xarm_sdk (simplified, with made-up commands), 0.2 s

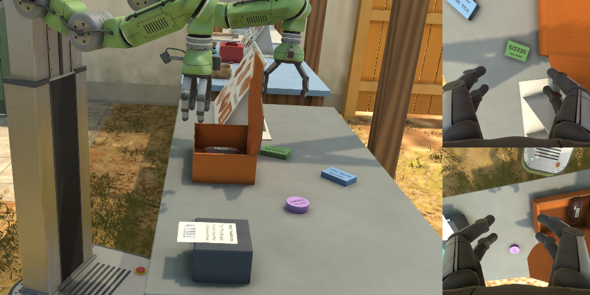R 468 -228 1026, 0 0 -100, -19 98 0, 71, tips 19 -44 147, 18 44 146, -18 44 146, -18 -44 147. L 602 195 993, 0 -14 -99, -98 -21 3, 104, tips 18 60 147, 18 -60 147, -18 -60 147, -18 60 147. Base. Camera 870 -1333 1384, -27 89 -36, 95 31 6
right.set_servo_cartesian([468.2, -228.4, 1026.3, 180.0, 0.0, -168.8])
right.set_gripper_position(481)
right.move_thumb(18.7, -43.8, 146.6)
right.move_index(18.4, 43.6, 146.4)
right.move_middle(-18.4, 43.7, 146.4)
right.move_ring(-18.4, -44.0, 146.6)
left.set_servo_cartesian([601.8, 195.0, 993.3, 178.2, -8.1, -77.8])
left.set_gripper_position(700)
left.move_thumb(18.4, 60.1, 146.6)
left.move_index(18.4, -59.8, 146.7)
left.move_middle(-18.4, -59.8, 146.7)
left.move_ring(-18.4, 59.8, 146.7)
base.move(0.0, 0.0, 0.0)

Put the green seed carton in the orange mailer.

right.set_servo_cartesian([467.9, -228.3, 1025.8, 180.0, -0.1, -168.8])
right.set_gripper_position(482)
right.move_thumb(18.7, -43.4, 146.6)
right.move_index(18.4, 43.9, 146.4)
right.move_middle(-18.4, 44.0, 146.4)
right.move_ring(-18.4, -44.4, 146.7)
left.set_servo_cartesian([605.5, 176.4, 943.4, 179.3, -9.0, -86.0])
left.move_thumb(18.4, 59.7, 146.4)
left.move_index(18.4, -59.6, 146.6)
left.move_middle(-18.4, -59.7, 146.6)
left.move_ring(-18.4, 59.6, 146.6)
base.move(0.1, -0.1, 0.0)
